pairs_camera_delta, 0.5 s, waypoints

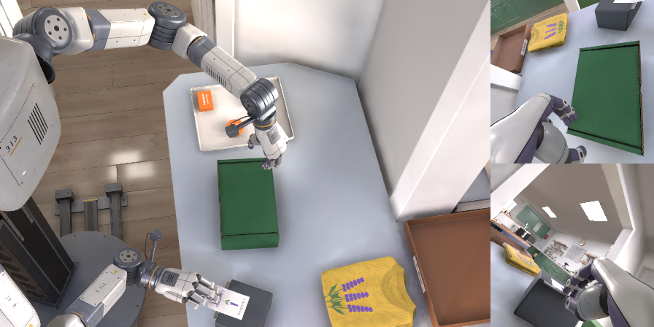R -79 325 1534, 73 55 42, 59 -20 -78, 0, tips 15 40 124, 24 54 125, 6 54 126, -9 40 64, -21 39 58. L 36 -25 1678, -28 23 93, -65 -76 -1, 42, tips 15 -18 124, 24 -75 125, 6 -75 125, -10 -40 66, -21 -39 60. Base. Camera 2443, 2 -49 -87

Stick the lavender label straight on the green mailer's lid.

R: position x=-1 y=+1 z=+1 rotation rx=+0.1 ry=-0.6 rz=-0.5 grip=+1 thumb thumb_x=+1 thumb_y=+8 thumb_z=-3 index index_x=-1 index_y=-4 index_z=-2 middle middle_x=+0 middle_y=-8 middle_z=-4 ring ring_x=+0 ring_y=+0 ring_z=-4 little little_x=+1 little_y=+1 little_z=-4 | L: position x=+1 y=+1 z=+0 grip=-11 thumb thumb_x=+0 thumb_y=-7 thumb_z=+0 index index_x=+0 index_y=+3 index_z=+0 middle middle_x=+0 middle_y=+3 middle_z=+0 ring ring_x=+0 ring_y=+0 ring_z=-1 little little_x=+0 little_y=+0 little_z=+0 | base forward=+0 left=+0 turn_left=+0.0
